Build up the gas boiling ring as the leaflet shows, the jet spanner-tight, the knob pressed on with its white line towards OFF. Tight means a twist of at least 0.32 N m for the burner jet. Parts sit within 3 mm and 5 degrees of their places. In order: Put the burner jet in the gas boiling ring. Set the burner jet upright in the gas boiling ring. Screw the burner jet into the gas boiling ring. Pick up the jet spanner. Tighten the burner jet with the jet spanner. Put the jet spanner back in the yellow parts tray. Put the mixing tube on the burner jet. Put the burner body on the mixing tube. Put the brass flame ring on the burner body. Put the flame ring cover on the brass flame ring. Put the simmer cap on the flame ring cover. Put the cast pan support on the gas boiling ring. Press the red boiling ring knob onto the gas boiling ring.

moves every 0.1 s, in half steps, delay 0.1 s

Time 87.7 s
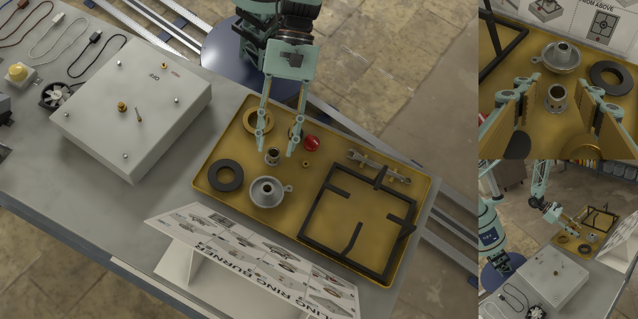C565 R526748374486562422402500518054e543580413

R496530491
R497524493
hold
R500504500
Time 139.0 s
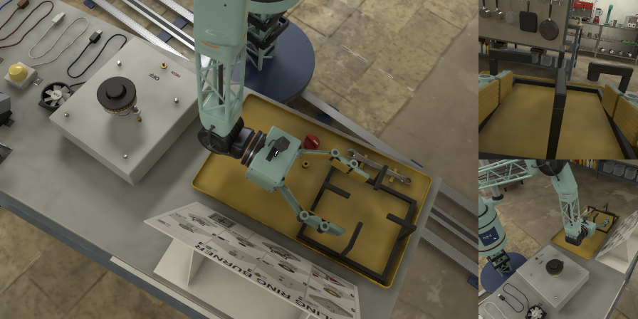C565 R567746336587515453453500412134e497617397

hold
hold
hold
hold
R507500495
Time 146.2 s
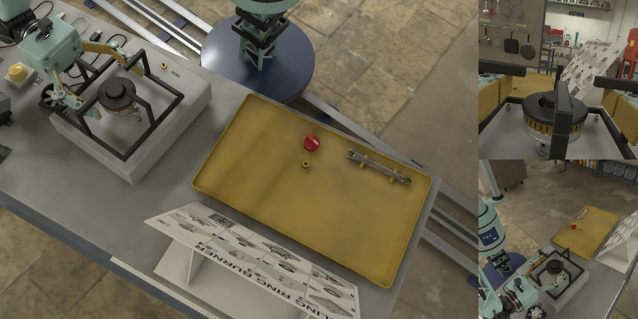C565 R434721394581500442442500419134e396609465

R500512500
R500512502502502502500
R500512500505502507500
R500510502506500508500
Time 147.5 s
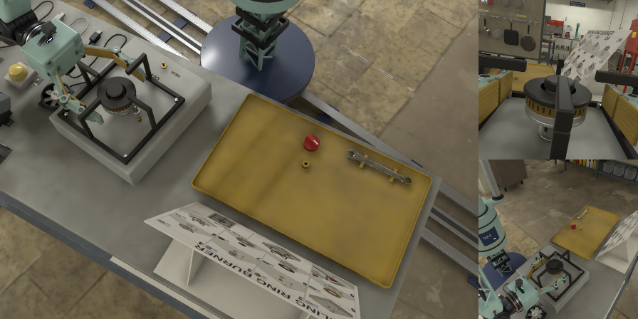C565 R434726395581505441441500419134e396610465

R475498519
R458494531
R453486534
R461462526
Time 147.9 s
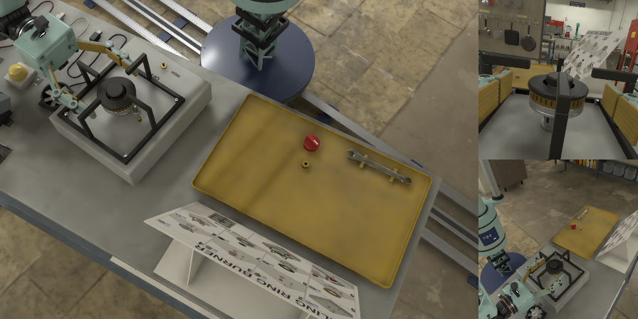C565 R428725399581505441441500419134e393610468

R482436516500500500460
R505422507500500500460
R526426502500500500460
R563446496502502502460
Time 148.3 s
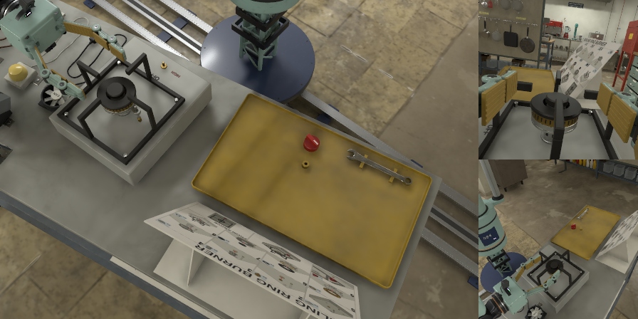C565 R425712402580506441441500420114e394600475

R592468492505506507460
R608488486511516515469
R611500482518522521500
R612508478523526524500
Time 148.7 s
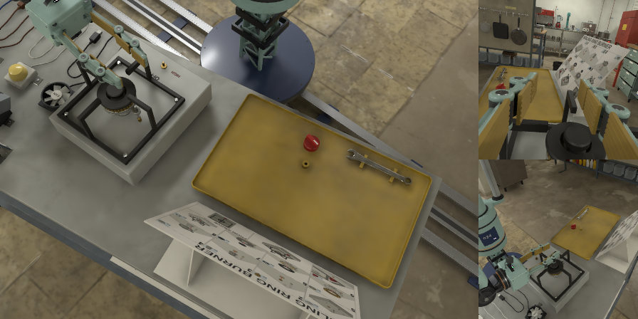C565 R444707400574515434433500426062e405583473

R609514472528528523500
R602518468526528520500
R594522466524526520500
R584524466523524516500
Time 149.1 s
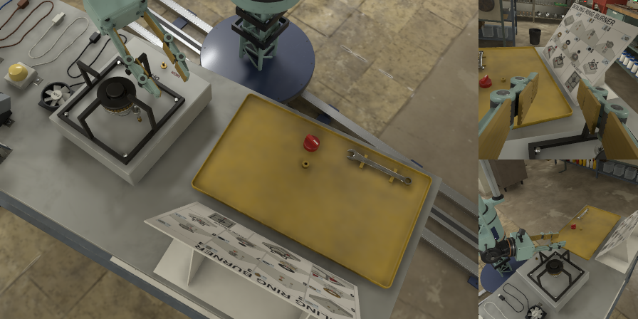C565 R466710394554535424419500442062e426564467

R578522465522524513500
R570522465520524511500
R565524466519522508500
R561524467515520507500
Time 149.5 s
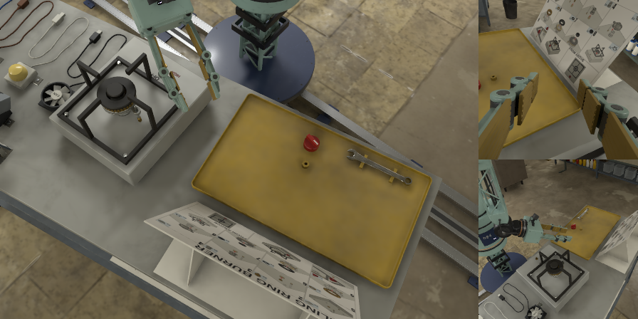C565 R482715386538550422410501457062e449555456

R561524467515520507500
R562522469513522507500
R564522474513522505500
R562524473511522505500
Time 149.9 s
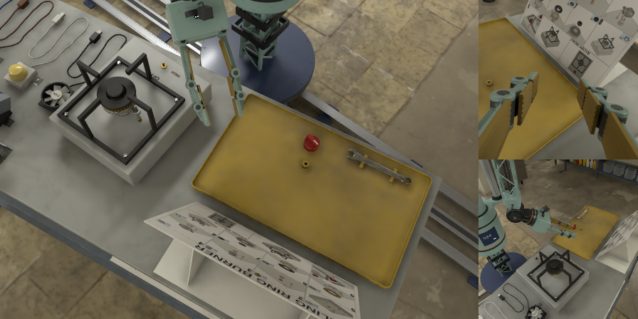C565 R495720380524559423404501470062e471552445

R565524478511522505500
R567526485511522505500
R568524489509522504500
R569526493509524504500
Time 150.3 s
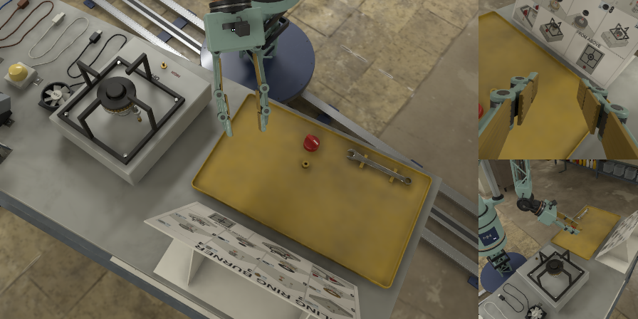C565 R509725376512565425401501485062e495552437

R572526500510524502500
R572526506508524502500
R571526514506524501500
R573526521505524503500
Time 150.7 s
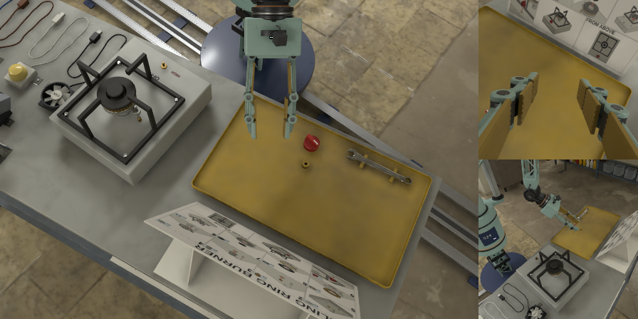C565 R523730376500569428400501501062e520553432

R572524527505524503500
R577526532504520501500
R582530537504518501500
R580536535502514502500
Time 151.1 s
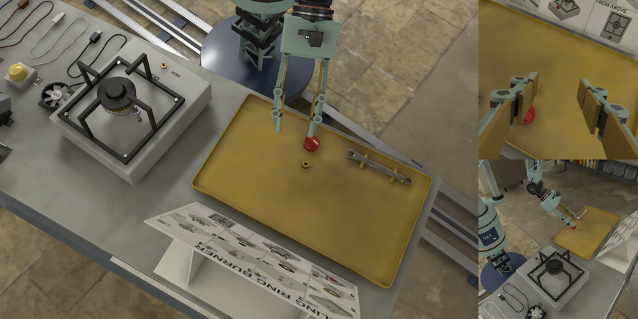C565 R539736383489571431401501516062e547557431

R572542527502508502500
R549546511
R523538497
R506526491
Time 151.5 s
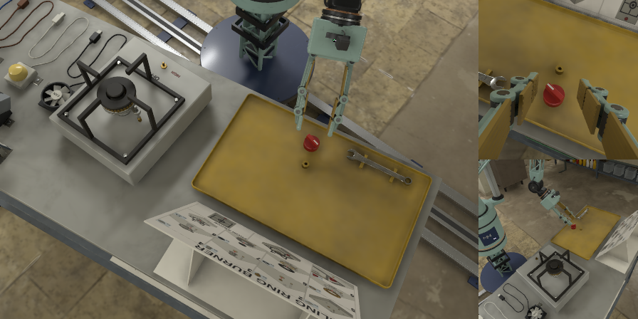C565 R552744387484572432402500522062e570566431

R499512494
hold
R500500500
hold
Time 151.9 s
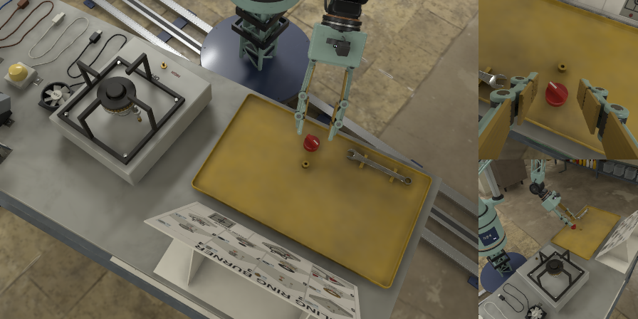C565 R552747386485572432402500522062e571569428

hold
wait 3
R499510496
R498520491
R496530489
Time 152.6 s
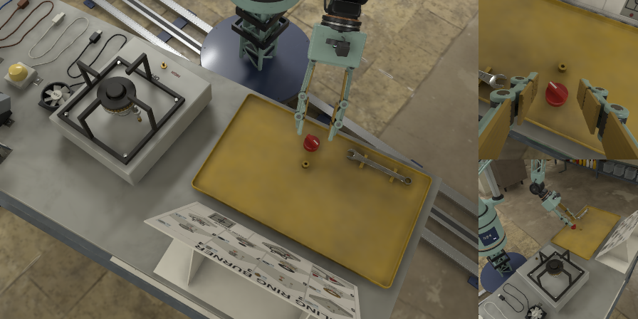C565 R552747386485572432402500521062e571570428

R496532489
R496530491
R497522495
R500512500
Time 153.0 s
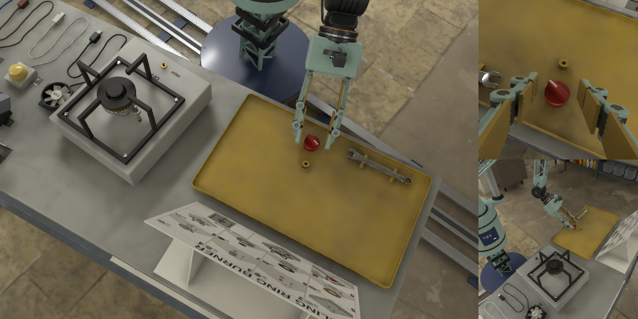C565 R551754383485572432402500521062e571576423

hold
hold
R498498500500500500460
R498500500500500500460
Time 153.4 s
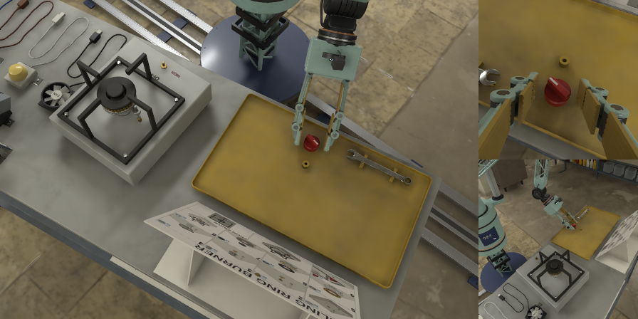C565 R551755383485572432402500521062e571578422

R500500500500500500460
R500500500500500500460
R500500500500500500461
hold
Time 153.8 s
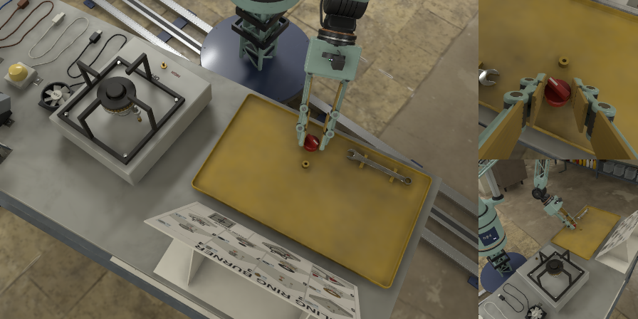C565 R551755383485572432402500521039e571578422

hold
hold
R500486502
R495470505
R469456509500502500500
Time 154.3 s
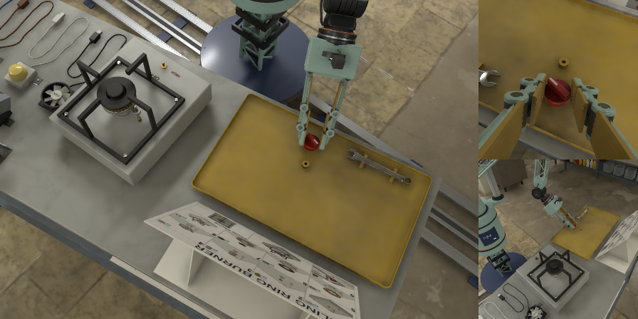C565 R551754384485572432402500521038e571577422

R442452513500504500500
R418456518500514498500
R407462520500528500500
R405472521500538502500
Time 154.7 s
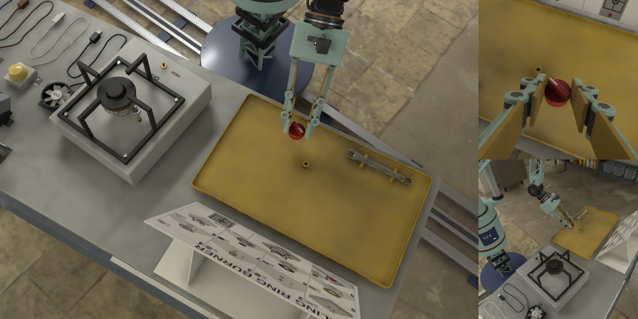C565 R538744387482572433404501528038e560567426

R412476527500542502500
R416478534501544504500
R420478537501544504500
R423478542501544504500
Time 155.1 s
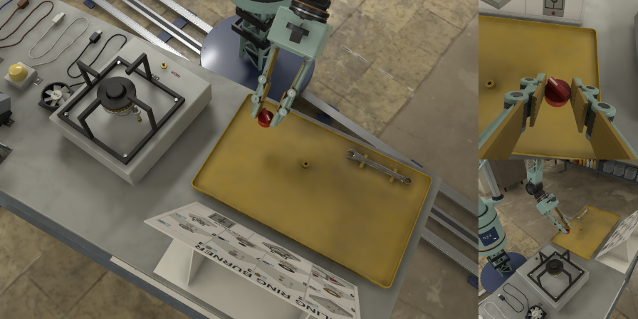C565 R519739393465572441415502553038e553561429

R422478546501544504500
R423478548501542504500
R425480549503542503500
R425482549503544503500
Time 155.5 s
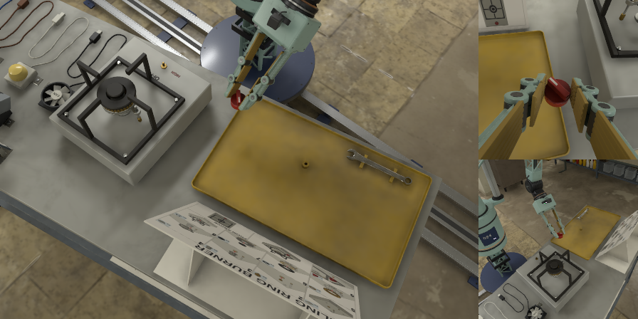C565 R503734402449572454434502575038e549555433

R425480549502544502500
R423480548501544504500
R422482546501542504500
R422484544502542502500
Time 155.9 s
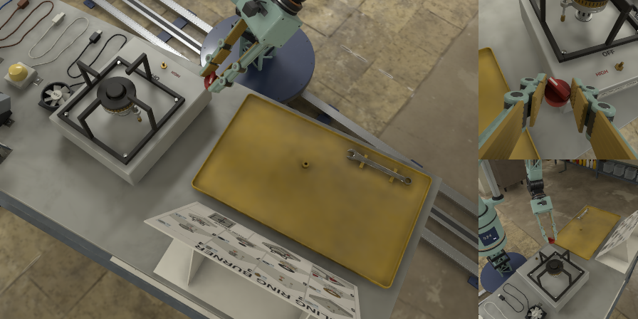C565 R487730412438573471459501591038e541551436

R420484543502542502500
R416484544502538502500
R414488544502534502500
R419494539502522502500
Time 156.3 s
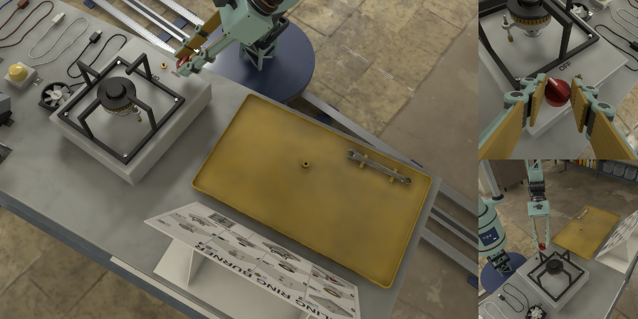C565 R469726422432573490486500599038e528547438

R435502532502510502500
R459514519
R482522508
R496516501
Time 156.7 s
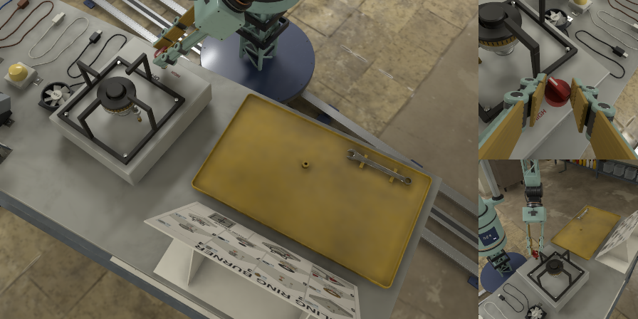C565 R457728427432573495493500600038e516547438

hold
R502500500
hold
hold
hold
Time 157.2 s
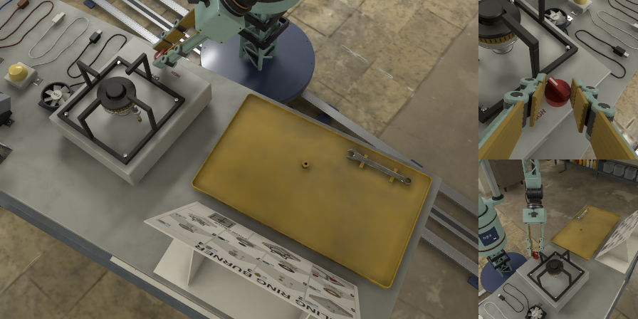C565 R457729427431572495493500600038e516550436

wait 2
R500506502
R500512502498502500500
R500520500
R500522500
R500520500
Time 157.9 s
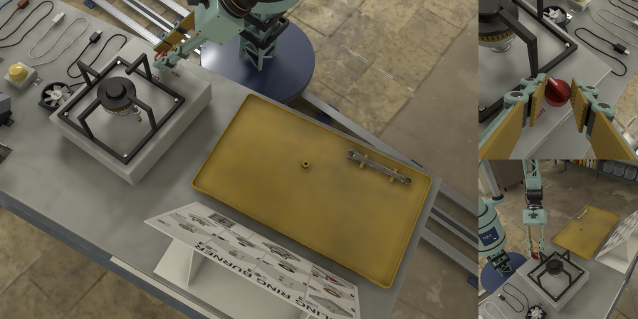C565 R457731428431572495494501600038e516552434

R500516500
R500514500
R500516500
hold
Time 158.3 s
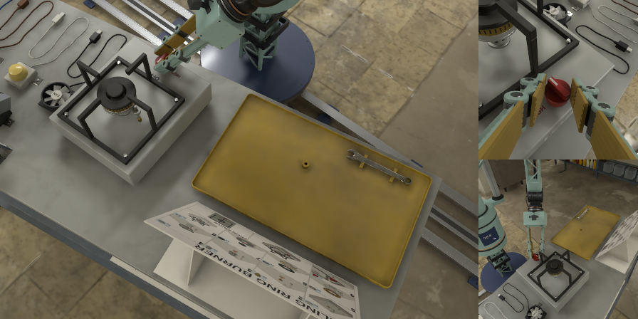C565 R457734428430572495494501600038e516555430

R498514500500500498500
hold
hold
R498504500
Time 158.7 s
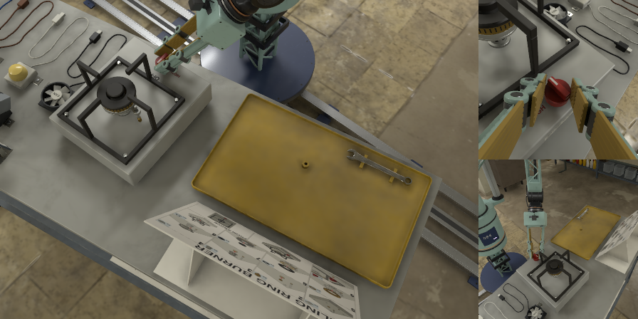C565 R457734428430571495493500600038e516556430

R498498500
R498496500
hold
hold
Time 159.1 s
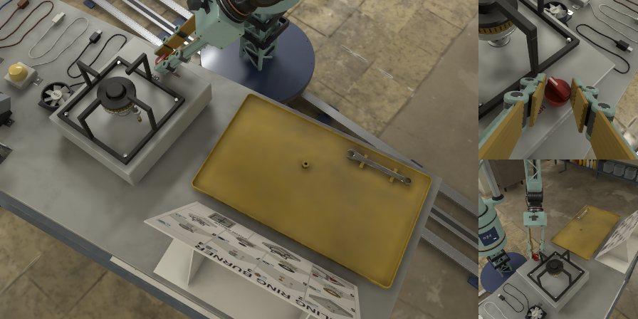C565 R457734428431572495493500600038e516555431

R500498500500500500514
R500500500
hold
hold
hold
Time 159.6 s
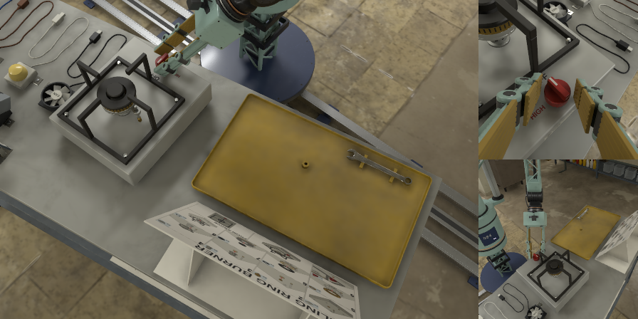C565 R457734428431572495493500600053e515555431

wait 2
R506492501
R514480501
R524460501
R533444501500500500537
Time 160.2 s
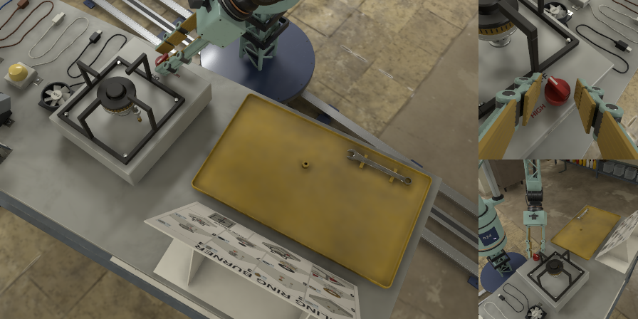C565 R459732428431572495493501600053e517553433

R540432503
R542424504
R540426503
R536432502
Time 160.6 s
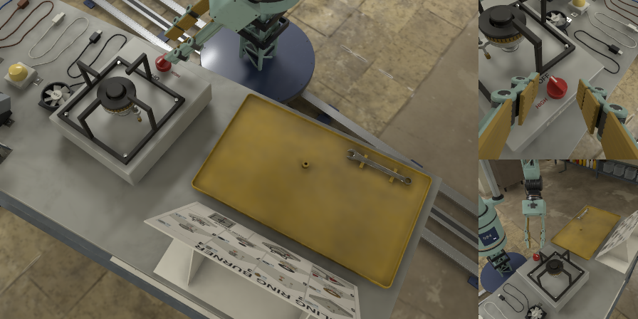C565 R467719428431572494493501600067e525540446

R527450500
R516468502
R506488499
hold
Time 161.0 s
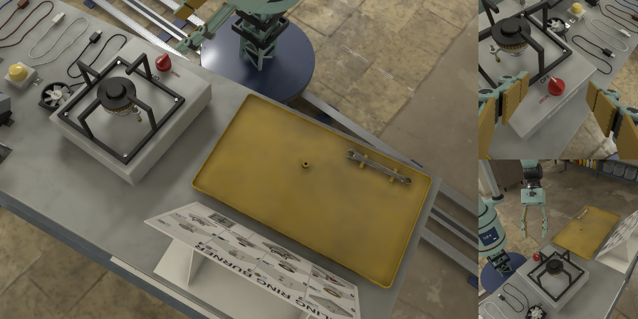C565 R473707429431573494493501600090e529531459

R498500500
hold
hold
hold
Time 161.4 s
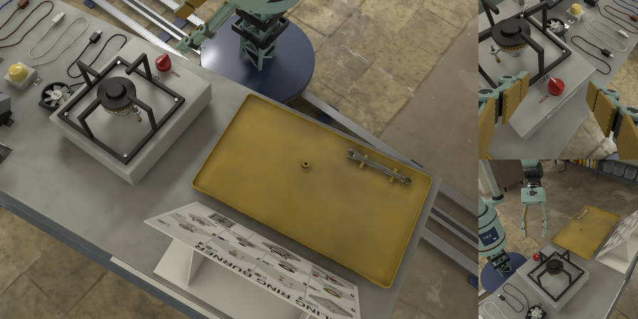C565 R473707429431572495493501600090e529530459

hold
hold
hold
hold
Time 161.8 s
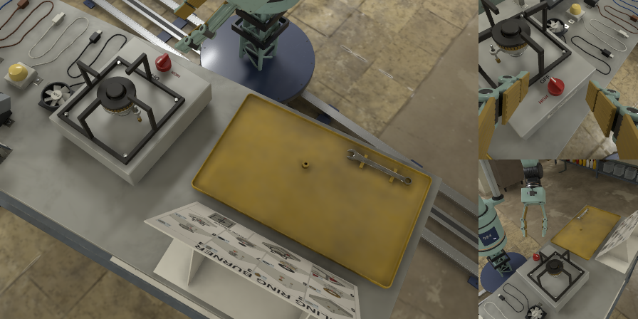C565 R473707429431572495493501600090e529530459

hold
hold
hold
hold
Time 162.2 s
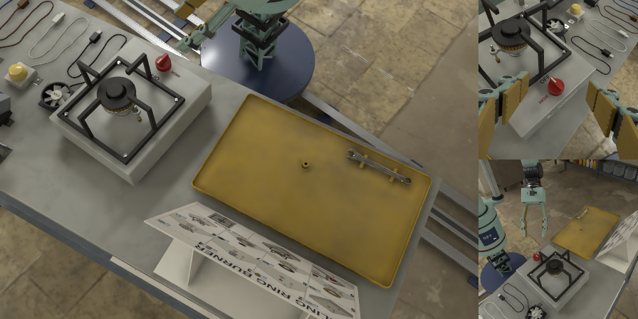C565 R473707429431572495493501600090e529530459

done
